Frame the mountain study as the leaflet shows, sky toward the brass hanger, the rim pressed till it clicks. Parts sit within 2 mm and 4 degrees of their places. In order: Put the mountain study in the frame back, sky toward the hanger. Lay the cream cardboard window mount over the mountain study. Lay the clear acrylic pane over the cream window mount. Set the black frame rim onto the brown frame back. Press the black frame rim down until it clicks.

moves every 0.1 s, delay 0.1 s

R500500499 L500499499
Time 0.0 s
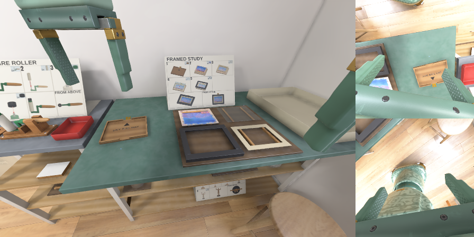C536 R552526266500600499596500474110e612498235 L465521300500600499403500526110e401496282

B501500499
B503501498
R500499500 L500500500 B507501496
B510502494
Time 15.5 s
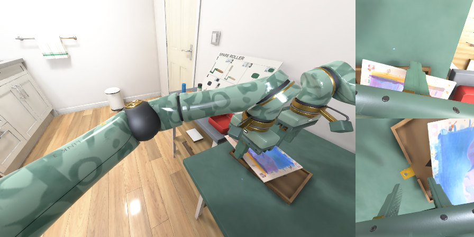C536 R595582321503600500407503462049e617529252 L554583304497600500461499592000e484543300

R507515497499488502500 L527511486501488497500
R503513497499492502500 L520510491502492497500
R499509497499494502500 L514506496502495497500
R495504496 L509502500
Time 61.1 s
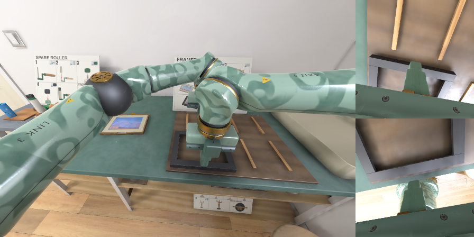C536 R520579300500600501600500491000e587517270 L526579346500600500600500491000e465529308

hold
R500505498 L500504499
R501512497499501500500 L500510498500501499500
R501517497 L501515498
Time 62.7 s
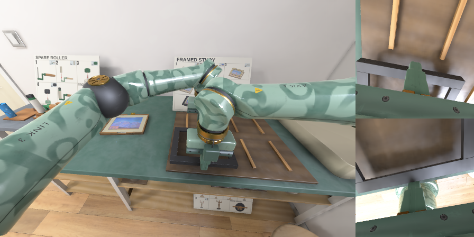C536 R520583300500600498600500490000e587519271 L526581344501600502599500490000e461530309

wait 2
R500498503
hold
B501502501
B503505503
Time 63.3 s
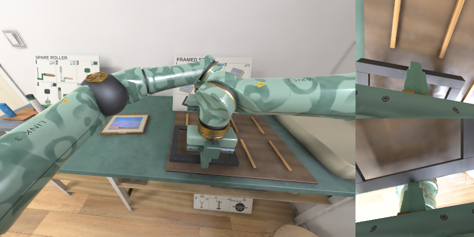C536 R520582300500600498600500490000e587519271 L526580344501600502599500490000e461530309

B505509505
B507512507
B509516509
B511519512
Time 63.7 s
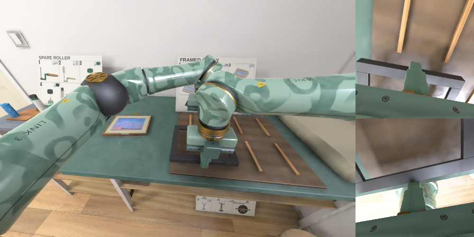C536 R520582300500600498600500490000e586519272 L526580344501600502599500490000e460530309

B513522513
B514524514
B515526515
B516527516
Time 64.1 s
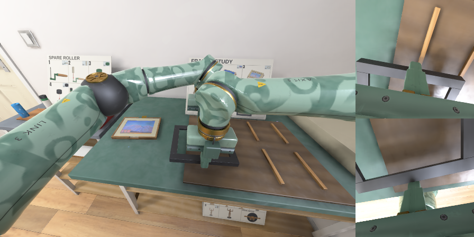C536 R520582300500600498600500490000e585519273 L526580344501600502599500490000e459530310

B517528517
B517528517
B516528517
B515527516
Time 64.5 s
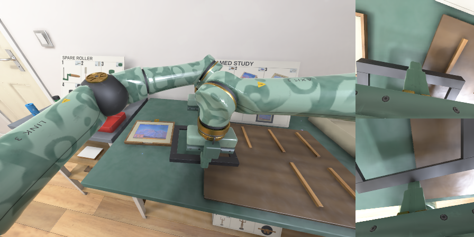C536 R520582300500600498600500490000e585519273 L526580344501600502599500490000e459530309

B515526515
B514524514
B513521513
B511518511
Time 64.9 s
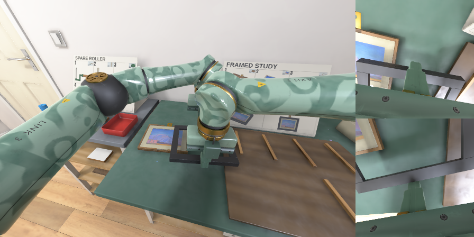C536 R520582300500600498600500490000e586519272 L526580344501600502599500490000e460530309

B509515509
B507512507
B505509505
B503505503
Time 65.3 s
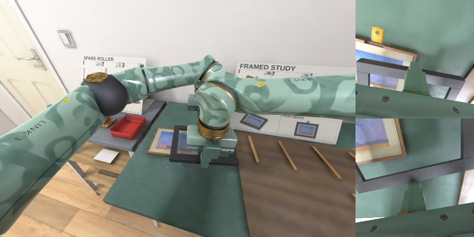C536 R520582300500600498600500490000e586519271 L526580344501600502599500490000e461530309

hold
hold
hold
hold
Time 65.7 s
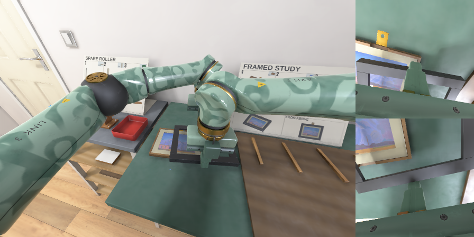C536 R520582300500600498600500490000e587519271 L526580344501600502599500490000e461530309

R494498506502501500500 L495500497
R486497510 L488500500498501501500
R473497516502503500500 L477500505498503500500
R464496520502504500500 L469499508498504500500
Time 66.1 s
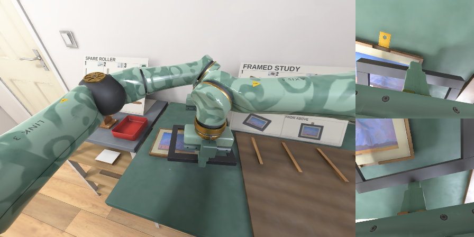C536 R516582302500600498599500489000e581519273 L522580346500600502599500489000e457530310

R461497521502504500500 L467499509498504500500
R465498520503503500500 L471500507498504501500
R476500515503503500500 L480500503
R487500511 L488500499
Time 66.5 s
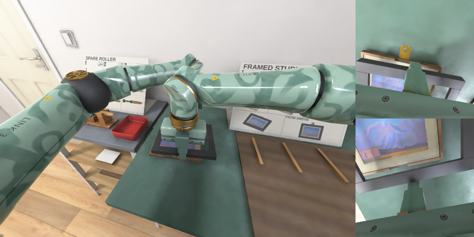C536 R501582308501600497599499485000e566520277 L510580352500600503599500484000e448529311

R495499508 L495499496497501500500
L498500494
R501499506
hold
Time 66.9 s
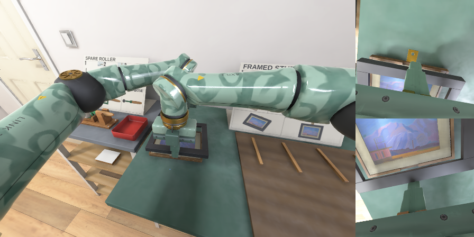C536 R499582309500600497599499484000e564520277 L508580353501600502598500483000e447529311

hold
R500503506 L499504495
R499508506 L498509496
R498512505 L498514497
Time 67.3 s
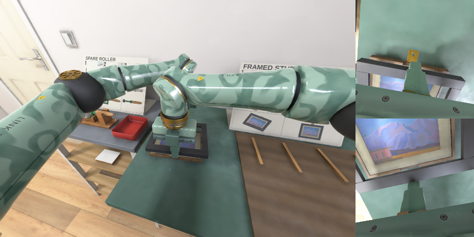C536 R498583309500600498599499484000e564521278 L507581353501600502598500483000e446530311

R497512505 L498515498
R498509504 L498511498
R500506503 L499507497
R501503502 L500503496
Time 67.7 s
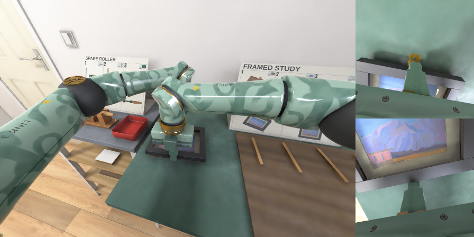C536 R497588309500600498599499483000e563524278 L507586354500600501598500483000e446533312

R500501502 L500502496
hold
hold
hold
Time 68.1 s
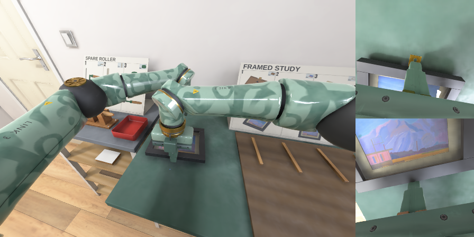C536 R497589309500600499599499483000e563524279 L506587354500600501598500483000e446533312

R501499502 L501499496
R502499502
R502500501 L501499495
R502500501 L501500495499499500500
R502501501 L501501495
R501502501501499500500 L500502496
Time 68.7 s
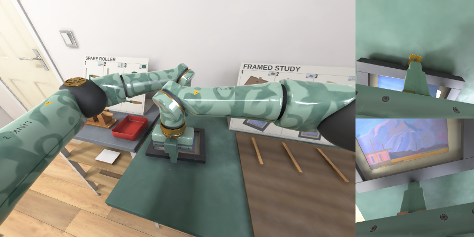C536 R498590309500600499599500483000e564525279 L507588354501600501599500484000e446533312

L500502497
R500500501 L500501498
R500499500 L501500499
R500498498 L501499500
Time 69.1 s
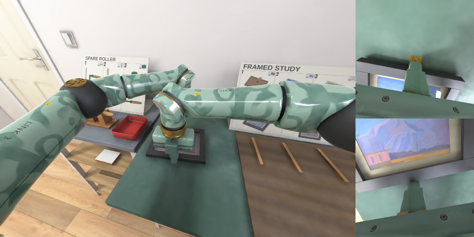C536 R498590309500600499599500484000e564525279 L507588354501600501599500484000e446534312

R499495497 L500496502
R499491498 L500493501
R500489504 L499491494
R502489510 L498491488
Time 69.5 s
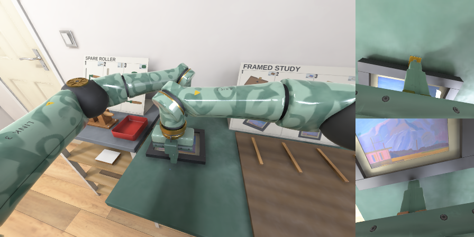C536 R498588309500600500599500484000e563523278 L507587354500600500599500483000e447533312

R502493513 L497494486500499500500
R502497512 L497498487
R501500507 L498499492
hold
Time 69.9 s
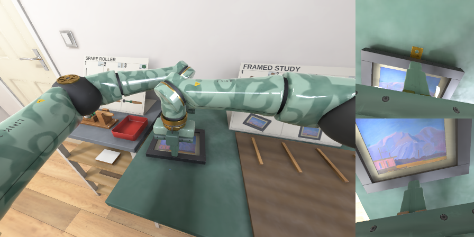C536 R499586314500600499599500484000e562523278 L506585349500600500599500484000e442532312

L500499499
hold
hold
hold
hold
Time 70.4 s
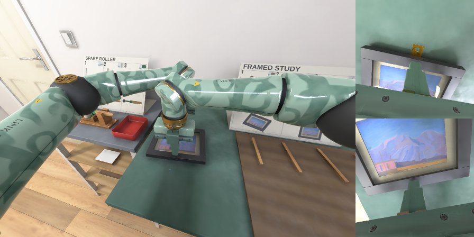C536 R499586314500600500599500484000e562523278 L506585349500600500599500484000e443532312

L501500500
hold
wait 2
R500502500 L500502498
R500505500 L500504498
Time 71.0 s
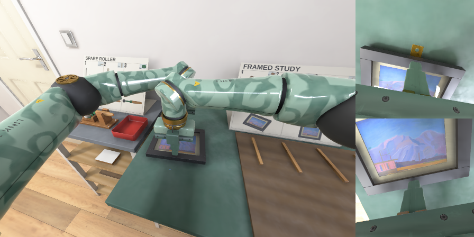C536 R499586314500600500599500484000e562523278 L506585349500600500599500484000e443532312

R500507500 L500507498
R500507499 L500507499
R500507499 L500507499
R500506499 L499507499
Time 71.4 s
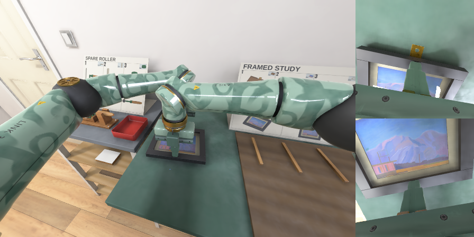C536 R499589314500600500599500484000e562525279 L506588348500600500599500484000e443533312

R500507499500501500500 L499508499
R500507500 L500508500
R500506500 L500506500
R500503499 L500504500
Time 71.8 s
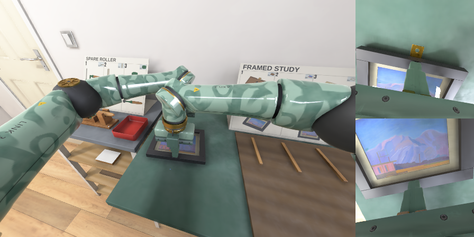C535 R499589315500600501599500484000e562525280 L506588349501600501599500484000e443534313

R500499497 L500500502
R499495493 L501496505
R498495487 L502496512
R497498483 L502498515
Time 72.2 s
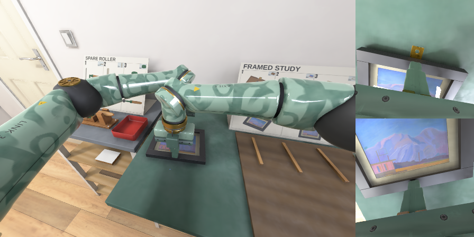C536 R498588312500600500599500483000e563523278 L506587350500600500599500484000e444533312

R498504487 L501504511
R499508495 L501508504
R501506502 L500506497
R501502505 L500503495
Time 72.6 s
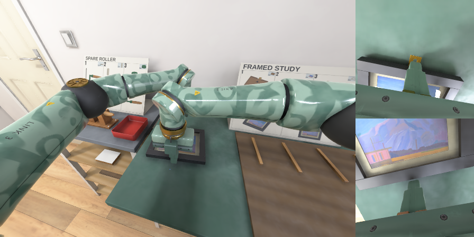C536 R498590309500600500599500483000e564524279 L507589354500600500599500484000e447534312

R501498504 L499498495
R501496504 L500496495
R501494505 L500494495499501500500
R501493504 L501494494
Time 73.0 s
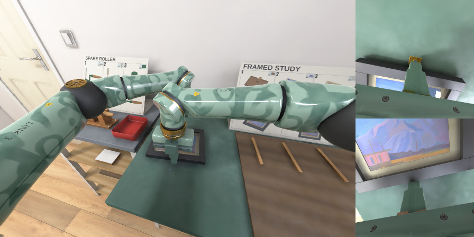C536 R498590309500600498599500484000e563524278 L507589353500600501599500484000e446534312

R501495504502500500500 L500496494
hold
hold
hold
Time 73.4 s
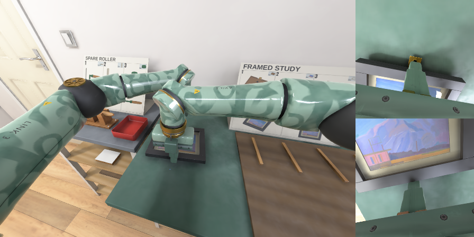C536 R498589309500600498599500484000e563524278 L507588353500600502599500484000e445533312

R501499504 L501500495
R501501504 L501501495
R501502504 L500503495
R501503504 L500504495
R501502502 L500503496
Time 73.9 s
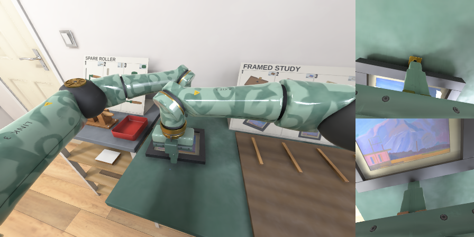C536 R498590309500600498599500484000e563525279 L507589353500600502599500484000e445534312

R500500500 L501500498
R500498498 L501498500
R500495497 L501496502
R500487497 L500486502
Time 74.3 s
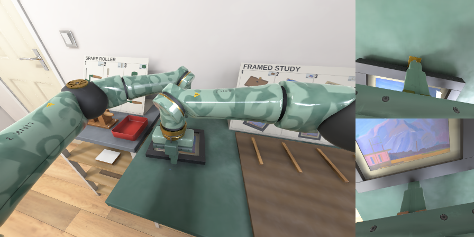C536 R498590308500600500599500484000e564524278 L507589354500600500599500484000e447534312

R500479498 L500478500
R500477499 L500477499
R500482499 L500482500
R500490500 L500490500
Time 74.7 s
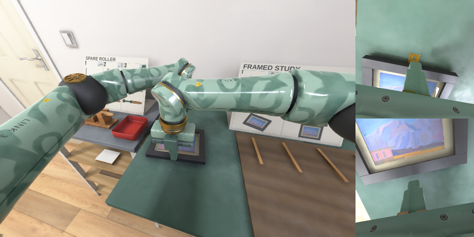C536 R498583308500600500599500484000e564519277 L507582354500600500599500484000e448530311

hold
hold
hold
R499495499500500500540 L500495499500500500540
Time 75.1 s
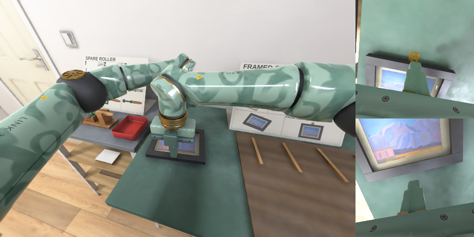C536 R498581308500600500599500484000e564519277 L507580354500600500599500484000e448529311

R499489499500500500540 L500488499500500500540
R500479499500500500540 L500478499500500500540
R500471499500500500540 L500471499500500500540
R500467499500500500540 L500467499500500500540
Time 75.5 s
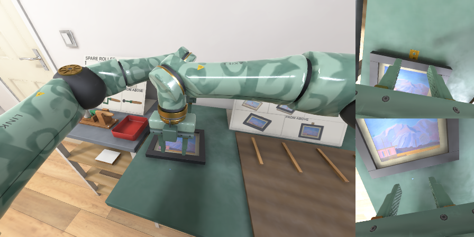C536 R498573308500600500599500484080e563514275 L507573354500600500599500483079e449525310

R500468499500500500530 L499468500500499500532
R500475499 L499475500
R500484499 L500483499
R500492499 L500492499
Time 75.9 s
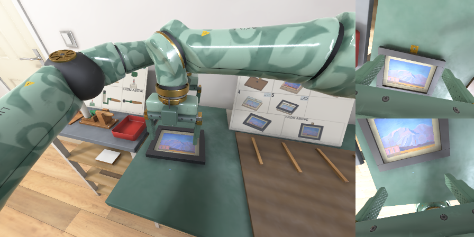C536 R498563308500600500599500484110e562509273 L507562354501600500599499484110e452519308

hold
hold
hold
hold
